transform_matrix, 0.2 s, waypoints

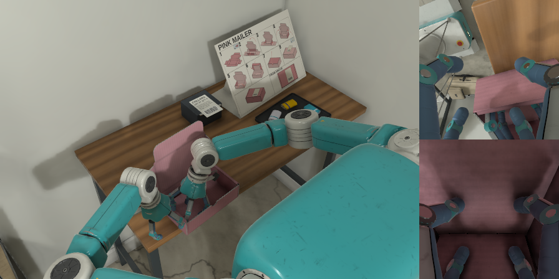R 465 59 827, -1 37 -93, -73 63 26, 73, tips 0 -43 123, 43 0 123, 0 43 123, -44 0 123. L 442 146 873, -7 -25 -97, 89 43 -17, 76, tips 0 45 123, 45 0 123, 0 -45 123, -45 0 123. Base. Camera -144 467 1841, 55 -46 -70, -64 -77 -1
right matrix: -0.684 -0.729 -0.011 0.465 -0.681 0.634 0.366 0.059 -0.260 0.258 -0.931 0.827; gripper: 0.073; thumb: 0.000 -0.043 0.123; index: 0.043 0.000 0.123; middle: 0.000 0.043 0.123; ring: -0.044 0.000 0.123
left matrix: -0.458 0.886 -0.067 0.442 0.867 0.429 -0.252 0.146 -0.195 -0.174 -0.965 0.873; gripper: 0.076; thumb: 0.000 0.045 0.123; index: 0.045 0.000 0.123; middle: 0.000 -0.045 0.123; ring: -0.045 0.000 0.123
base: 0.000 0.000 0.000

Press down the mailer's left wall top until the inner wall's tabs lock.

right matrix: -0.687 -0.726 -0.013 0.465 -0.675 0.632 0.380 0.061 -0.268 0.270 -0.925 0.815; gripper: 0.101; thumb: 0.000 -0.056 0.123; index: 0.055 0.000 0.124; middle: 0.000 0.059 0.122; ring: -0.055 0.000 0.123
left matrix: -0.459 0.886 -0.070 0.442 0.867 0.429 -0.253 0.146 -0.194 -0.177 -0.965 0.860; ring: -0.044 0.000 0.123
